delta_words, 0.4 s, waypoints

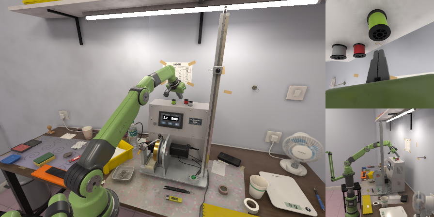R 123 280 909, 39 79 47, -77 0 64, 0. Camera 666, 0 36 93, 100 0 0

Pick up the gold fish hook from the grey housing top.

R right 6 down 21 away 4 ccw 1 open 1
